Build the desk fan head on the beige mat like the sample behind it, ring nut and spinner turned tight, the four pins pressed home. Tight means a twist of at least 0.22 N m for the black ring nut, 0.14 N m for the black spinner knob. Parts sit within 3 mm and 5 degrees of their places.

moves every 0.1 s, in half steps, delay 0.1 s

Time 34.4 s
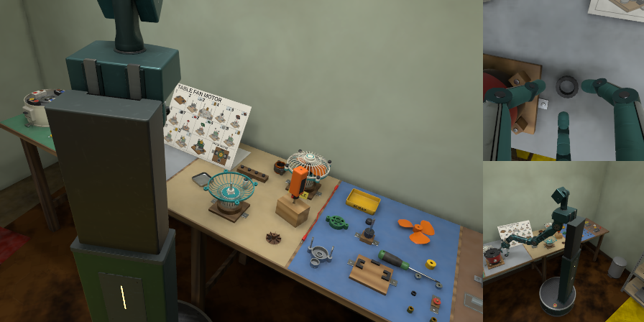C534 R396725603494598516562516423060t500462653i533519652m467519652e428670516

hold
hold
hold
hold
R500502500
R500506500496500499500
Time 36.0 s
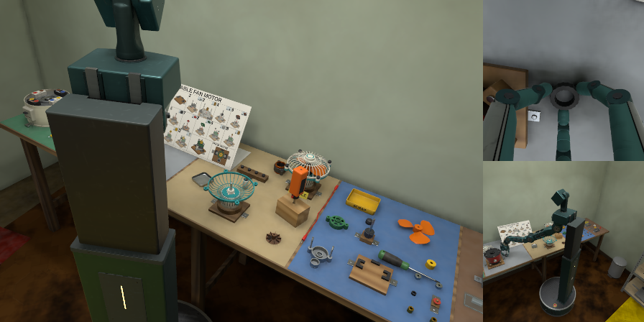C534 R396734603500600500562500422040t500473653i525514653m475514653e425661527

Rt500511495i486492493m514492493
Rt500513495i484491493m516491493
Ri484491493
R500494500
R500482500t500511496
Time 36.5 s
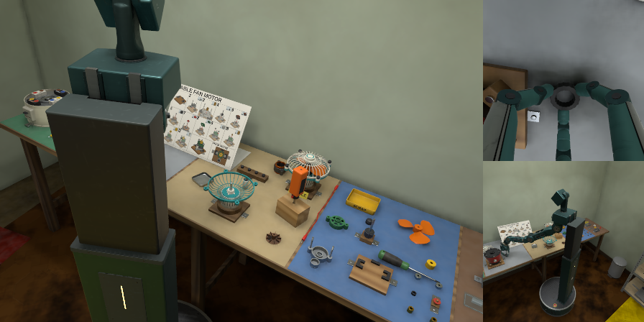C534 R397734603500600500562500422036t500475652i524514652m477513652e425662527

R500474500504498501500
R504472499511494502500
R509472496519488504500
R514468497526486506500
R518466496528484506500
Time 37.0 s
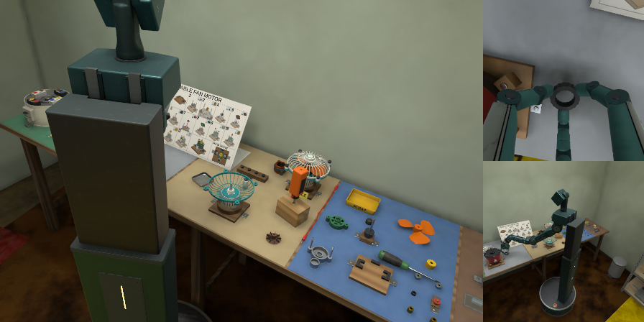C534 R397728603497599510567509426036t500475652i524514652m477513652e427669521

R522462497530484503500
R526460496530482503500
R528458498529482501500
R533454499526480498500
R536446498521476495500
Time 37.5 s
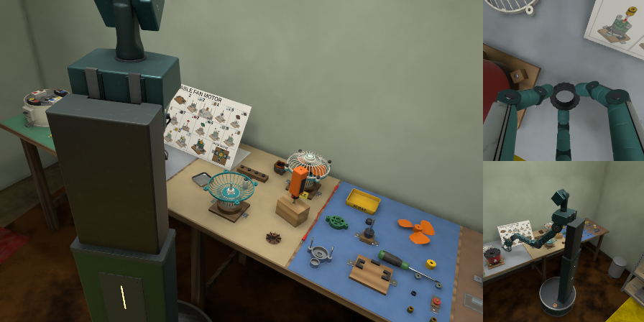C534 R404717603491593535576529442036t500475652i524514652m477513652e434682510

R543440498514474491500
R548434501505474485500
R546438502500476484500
R541446501501480485500
R533460499504484489500
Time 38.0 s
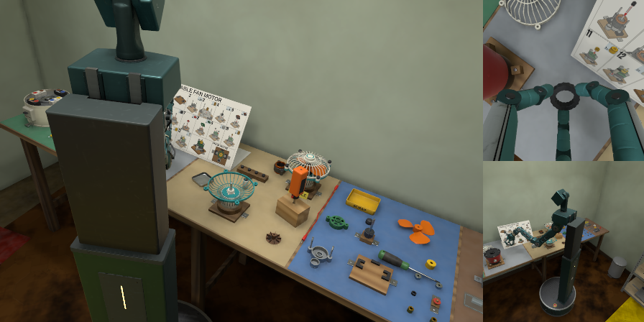C534 R415701603492591542590525464036t500475652i524514652m477513652e439681512

R522470499505488495500
R512484499503492497500
R506492501
hold
R500500500
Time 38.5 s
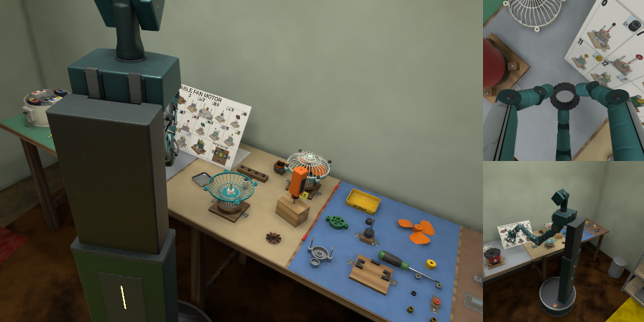C534 R419696603492590544593522472036t500475652i524514652m477513652e442679514

hold
B498500497
B491500488
B482500474
B472501459
R503494493 B463502447
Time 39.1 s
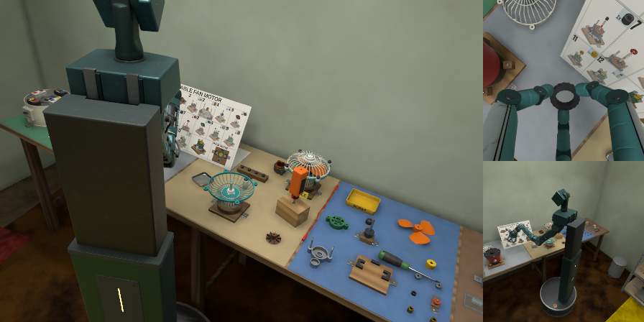C534 R424696601494590543592522469036t500475652i524514652m477513652e444679511

R505496495m515493494 B455503437
Rm515493494 B450503431
Rm515493494 B447504426
Rm515493494 B444504423
R500500500500502500500m515493494 B444504422
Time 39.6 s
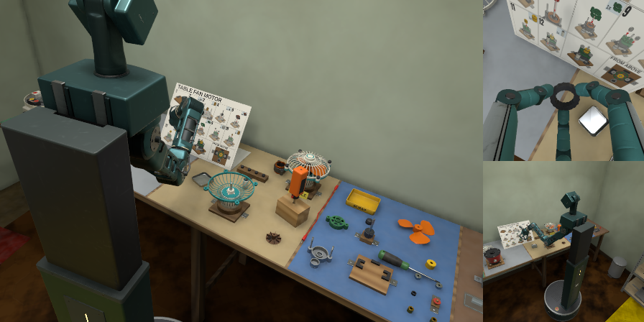C534 R456696577504590544583522448036t500475652i524514652m477513652e455679486

Rm515493494 B446504425
Rm515493494 B450503430
R499500502m515493494 B455503438
Rm515493494 B462502447
R499502504m515493494 B470502458
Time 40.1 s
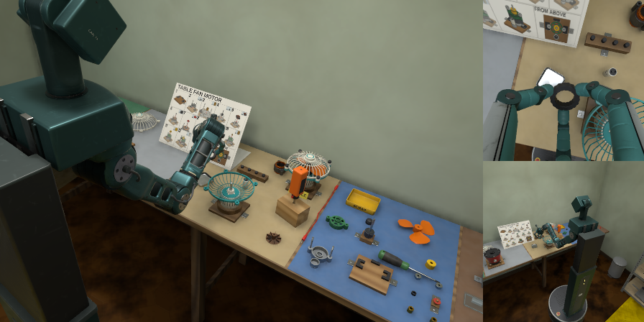C534 R485695541515590542566522428036t500475652i524514652m477513652e460679454

R499502504m515493494 B479501473
Rm515493494 B489501486
R497504505m515493494
R499504506m515493494
Rm515493494
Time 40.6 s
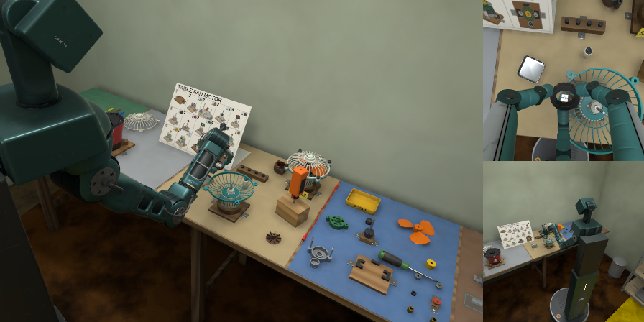C534 R492695528519590540559522422036t500475652i524514652m477513652e459679443

Rm515493494
R499498496m515493494
Rm515493494
R500500500500498500500m515493494
Rm515494494
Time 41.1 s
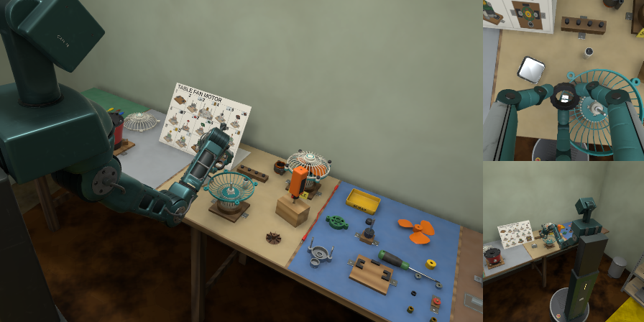C534 R492696528519590540559522422036t500475652i524514652m477513652e459679443

Rm515494494
Rm515494494
Rm515494494 B500500500
R505498495496496499500m515494494
R511496487493492497500m515494494
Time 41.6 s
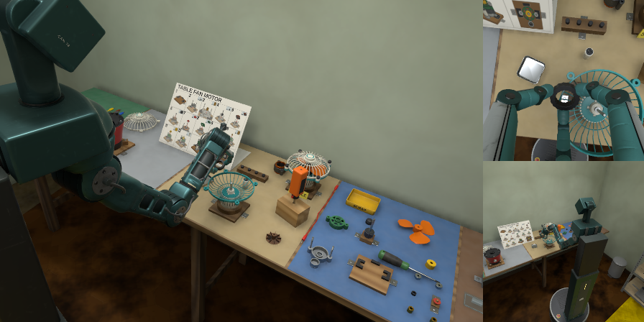C534 R492696528519590540559522423036t500475652i524514652m477513652e459679443

R520494479491486496500m515494494
R526494471490482494500m515494494
R531494466485478495500m516494494
R535494463477478499500m516494494
R533496466472478504500m516494494
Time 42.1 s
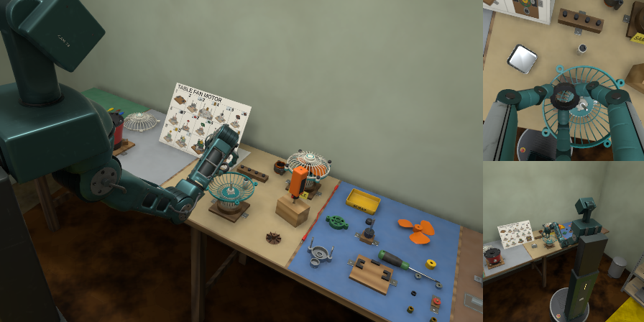C534 R497695522518592534570513430036t500475652i524514652m477513652e464675444

R530500470469480507500m516494494
R527506475470482511500m516494494
R522510479470482513500m516494494
R517518484470482513500m516494494
R510526491474484512500m516494494
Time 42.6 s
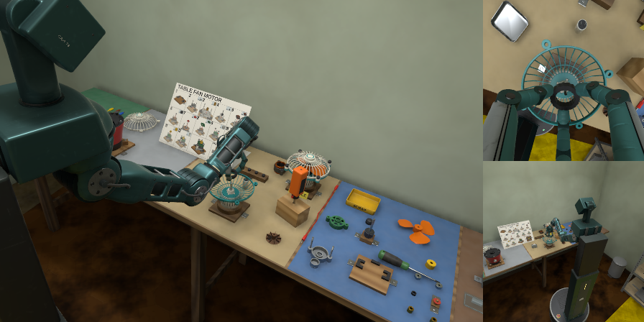C534 R504696514506599512581502442036t500475652i524514652m477513652e475662451

R503544497485490508500m516494494
R500558498m516494494
R500554498m516494494
R500538500m516494493
R500520500m516494493
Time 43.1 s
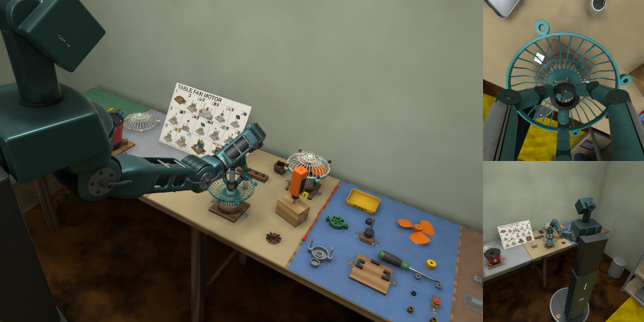C534 R506707513500600500586500448036t500475652i524514652m477513652e478654454

Rm516494493
Rt500509497i486492495m513496495
Rt500507497i489493495m510497496
Rm510497496
R498502500m511497496
R496506501m511497496
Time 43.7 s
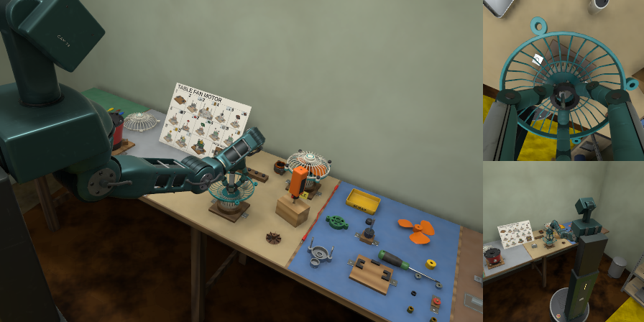C534 R506709513500600500585500448037t500475652i524514652m477513652e477655454

R496508501m511497496
R498510500m511497496
R500510500m511497496
R500508498i488493495m512497496
R500504500m512496496
